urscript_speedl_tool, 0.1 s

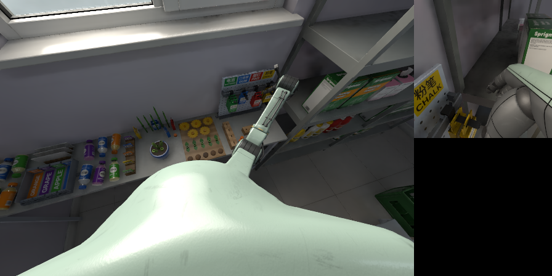R 417 576 669, -17 82 55, 96 0 29, 82, tips 20 -12 148, 19 125 149, 8 53 92, -14 49 79. Base. Camera 1679, 0 87 50, 100 0 0

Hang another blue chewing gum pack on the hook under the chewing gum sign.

speedl(in_tool([0.003, -0.020, -0.003, -0.01, -0.01, -0.06]), a=5)
rq_move(77)
set_thumb([-0.005, 0.043, 0.003])
set_index([0.004, -0.022, 0.006])
set_middle([0.000, 0.000, 0.000])
set_ring([0.000, 0.000, 0.000])
set_base([0.000, 0.000, 0.00])
